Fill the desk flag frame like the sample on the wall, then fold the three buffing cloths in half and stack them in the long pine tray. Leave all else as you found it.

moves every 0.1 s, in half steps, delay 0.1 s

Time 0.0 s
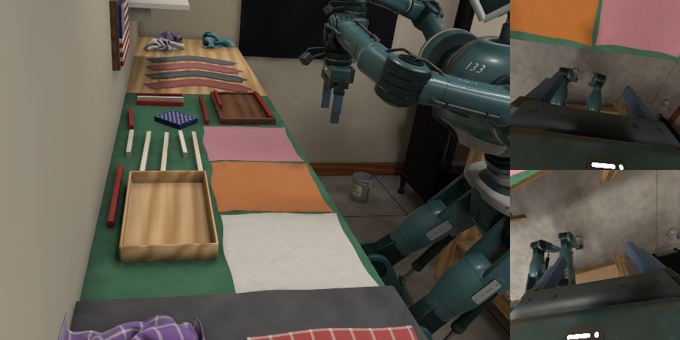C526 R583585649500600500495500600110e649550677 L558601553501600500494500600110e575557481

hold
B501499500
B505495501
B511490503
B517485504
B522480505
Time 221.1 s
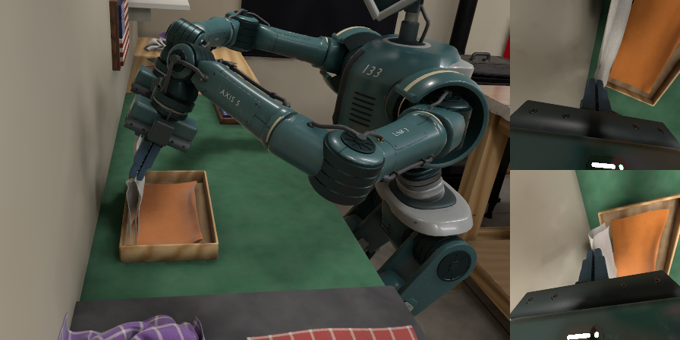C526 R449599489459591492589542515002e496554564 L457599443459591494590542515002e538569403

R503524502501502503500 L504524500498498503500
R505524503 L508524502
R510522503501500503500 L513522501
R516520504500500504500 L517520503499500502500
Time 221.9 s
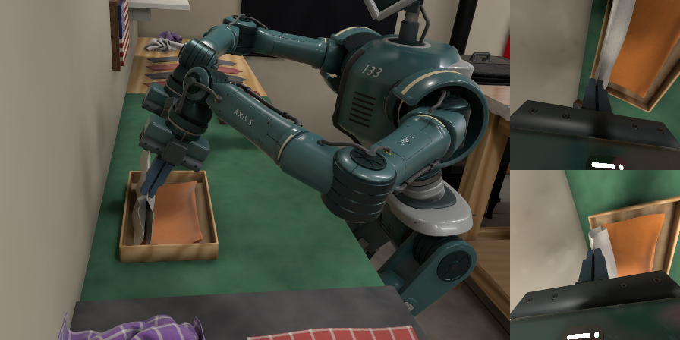C526 R454607490455589493588545515002e495558567 L462607444455589493588545515002e542573400

R520518505499500506500 L523518504498500503500
R520518505500500504500 L521518503500500504500
R520516505500500504500 L521518503500500504500
R520516505500500504500 L521518503499500506500
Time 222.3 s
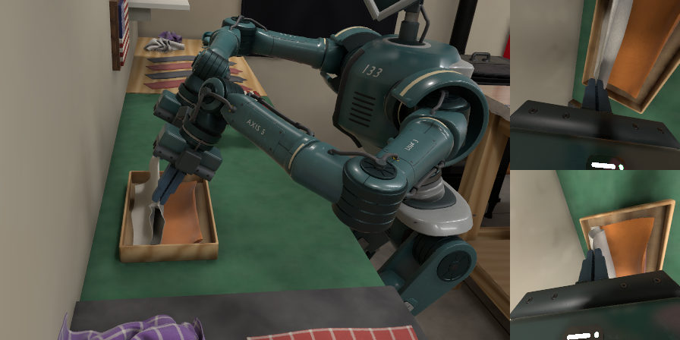C526 R459611491453588492586548515002e494559570 L467611445452588492586548515002e546575397

R521518503499500506500 L521518503
R521518503501502507500 L521520503500500504500
R520518505501502507500 L521518503499500506500
R520518505500500504500 L521518503499500506500
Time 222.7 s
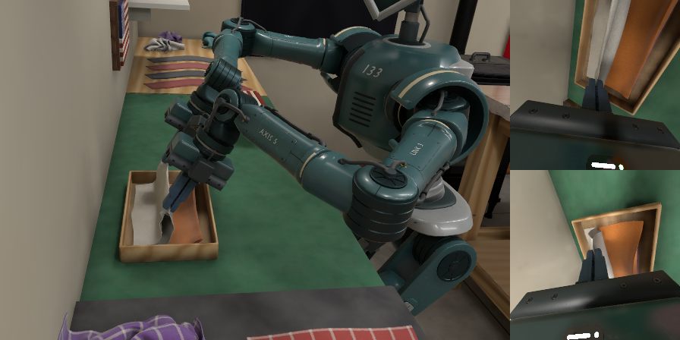C526 R463615492449586491584552514002e494560571 L471615446449586492585551515002e549577395

R520520505500500504500 L521520503497500505500
R519520504499500506500 L520520502499500506500
R519520504499500506500 L520520502500500504500
R519518504499500506500 L521518503500500504500
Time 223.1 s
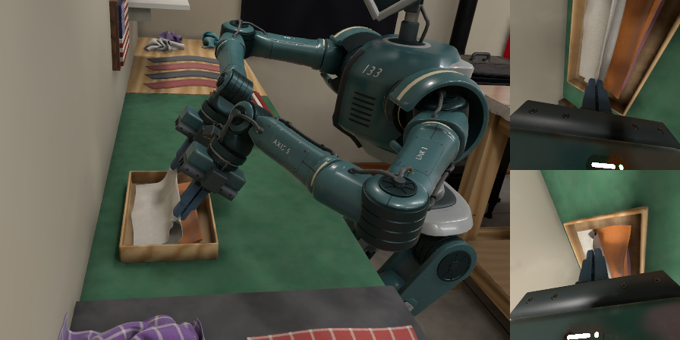C526 R468619492446583491582555514002e494562571 L476619446445583491582555514002e553580393

R520518505502500505500 L520518505497500505500
R520518505502500505500 L521518503497500505500
R519516504500500504500 L520516502500500504500
R517514503498500503500 L517514503500500504500
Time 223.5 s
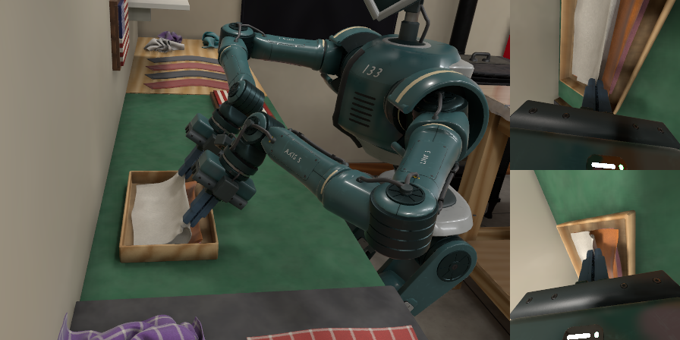C526 R472623493442581490580558514002e494563571 L480623447442581490580558513002e556581392

R512510502 L512510502
R506506501501502503500 L508506502
hold
R502500501
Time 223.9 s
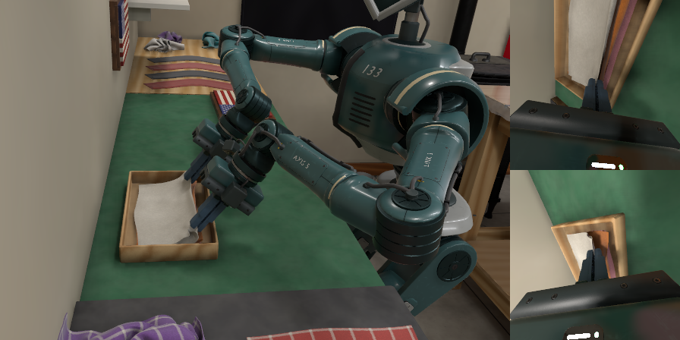C526 R475625494441580490579560513002e494564571 L483625448441580490579560513002e558582391

hold
hold
hold
R494496499500500500516 L495496497499500502516
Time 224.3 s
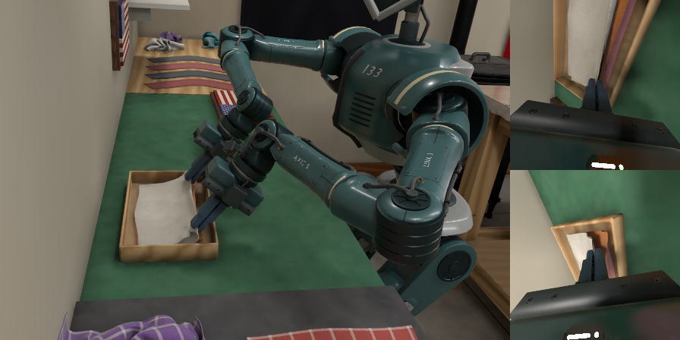C526 R475625494441580490579560513002e494564571 L483625448441580490579560513002e558582391

R489492499 L490492497
hold
hold
R503496499 L502496501
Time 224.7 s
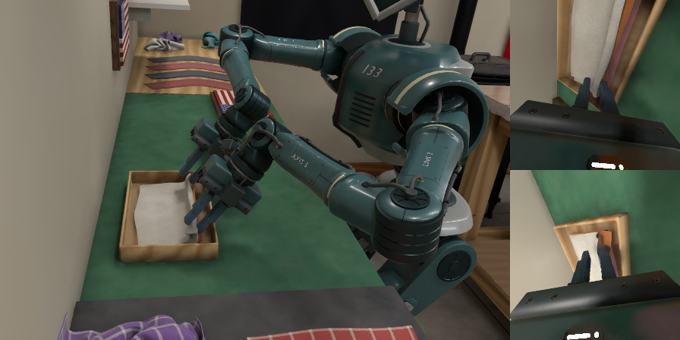C526 R474624493441580490579560513018e494564571 L482624447440580490579561513018e558582391

R506492501 L506492501
R511484501 L511484501e501484498
R514478503 L512478502e502482497
R517470503 L517470503
